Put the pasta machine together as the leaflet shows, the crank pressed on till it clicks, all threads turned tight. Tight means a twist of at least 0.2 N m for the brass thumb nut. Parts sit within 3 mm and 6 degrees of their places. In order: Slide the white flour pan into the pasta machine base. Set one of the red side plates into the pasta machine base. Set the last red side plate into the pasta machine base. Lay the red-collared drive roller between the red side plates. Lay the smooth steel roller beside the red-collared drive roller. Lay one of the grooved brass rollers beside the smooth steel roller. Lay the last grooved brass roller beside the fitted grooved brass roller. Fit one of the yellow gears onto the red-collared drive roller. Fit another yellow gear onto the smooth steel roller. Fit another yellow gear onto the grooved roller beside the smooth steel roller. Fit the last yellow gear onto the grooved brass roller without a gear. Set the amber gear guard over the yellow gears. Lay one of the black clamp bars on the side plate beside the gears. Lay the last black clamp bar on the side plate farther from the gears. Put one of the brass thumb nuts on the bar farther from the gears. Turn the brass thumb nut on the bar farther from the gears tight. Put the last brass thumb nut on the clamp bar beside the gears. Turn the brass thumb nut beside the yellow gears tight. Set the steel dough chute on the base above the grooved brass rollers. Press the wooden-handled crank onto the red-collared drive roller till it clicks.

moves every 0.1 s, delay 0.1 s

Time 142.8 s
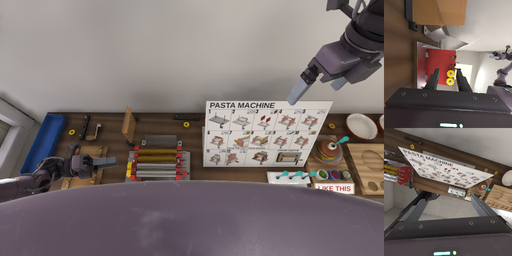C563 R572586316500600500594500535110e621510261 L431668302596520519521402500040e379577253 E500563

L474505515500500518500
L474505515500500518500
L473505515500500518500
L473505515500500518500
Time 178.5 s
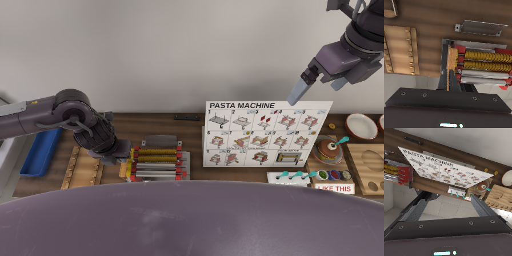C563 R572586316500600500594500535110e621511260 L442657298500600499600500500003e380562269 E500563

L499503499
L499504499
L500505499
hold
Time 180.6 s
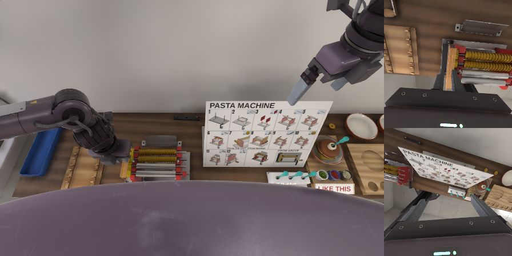C563 R572586316500600500594500535110e621511260 L442655298501600500600499500016e379561268 E500563

L498473500499509501540
L494478503499514501540
L488487509499516501540e500488502
L481500514499517501540e500490501
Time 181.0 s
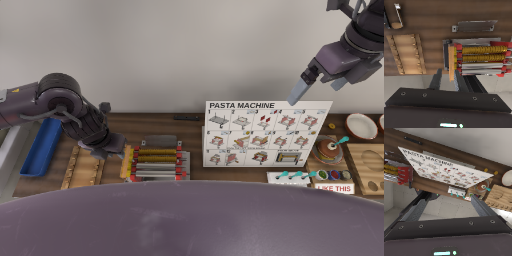C563 R572586316500600500594500535110e621511261 L439646300499600498598501481043e378557268 E500563

L475509519499517501540e499497498
L472513519499517502540e499499499
L473513519499518501538
L474513520499518501500
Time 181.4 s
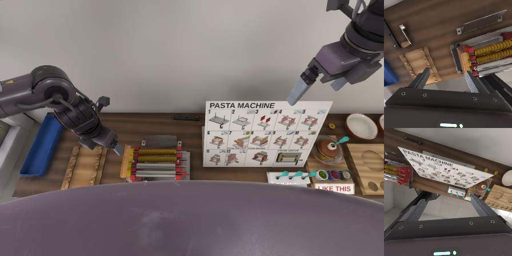C563 R572586316500600500594500535110e621511260 L428651309497600497589502455100e378555267 E500563

L473513520500517502500
L473513520500517502500
L474512520499517501500
L474512519499518501500
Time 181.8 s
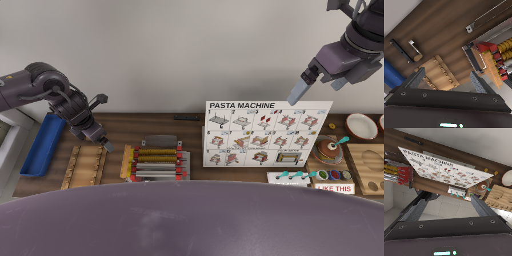C563 R572586316500600500594500535110e621511260 L416657318494600496575502434110e379556269 E500563

L474513519500518501500
L474513520500517502500
L474512520499517502500
L474512520499518502500
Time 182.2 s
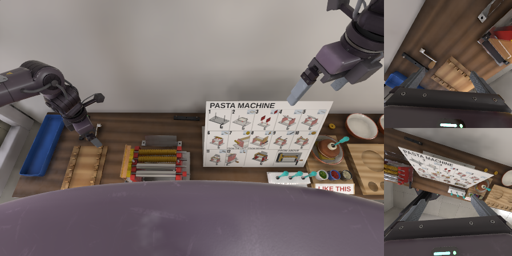C563 R572586316500600500594500535110e621511260 L404663328491600497554502416110e381558272 E500563

L474513520500518501500
L474513520500517501500
L474512520499517502500
L474512520499517502500
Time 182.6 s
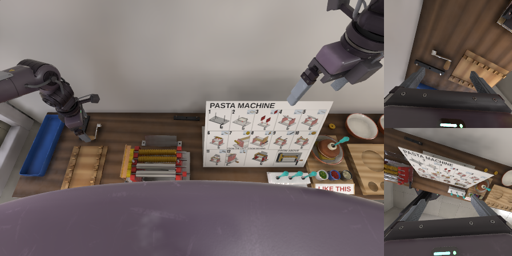C563 R572586316500600500594500535110e621511260 L392669337488599498530501405110e384560278 E500563

L474512520500517501500
L474512519500517501500
L478512516500515502500
L486513510500510501500
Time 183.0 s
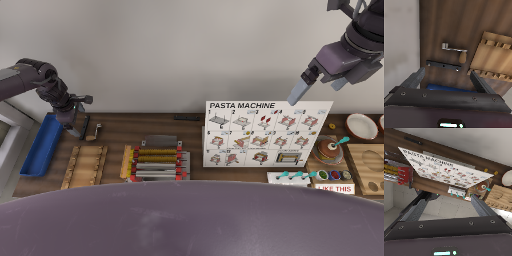C563 R572586316500600500594500535110e621511260 L381675345487599500505500400110e390564284 E500563

L493511504
L498505500500501501500
hold
hold
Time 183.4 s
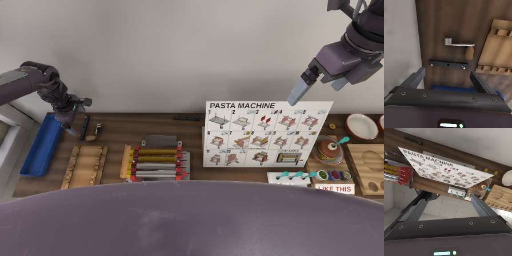C563 R572586316500600500594500535110e621511260 L379678347486599500501500400110e392566286 E500563

hold
hold
L500508499
L499516499500501500500
L499518499
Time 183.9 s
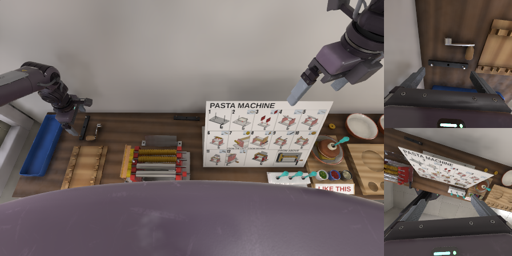C563 R572586316500600500594500535110e621511260 L379681347486599500501500400110e394568287 E500563

L499515499
L499512498
L499509498
L500505498
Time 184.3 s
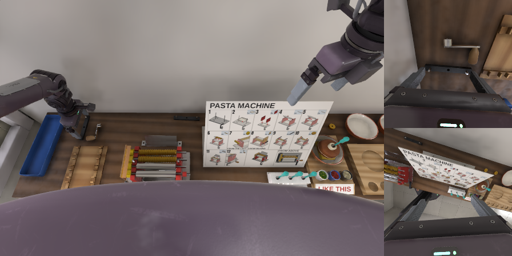C563 R572586316500600500594500535110e621511260 L378688347486599500500500400110e397572289 E500563

hold
hold
L500499499501500500460
L500499499501500500460
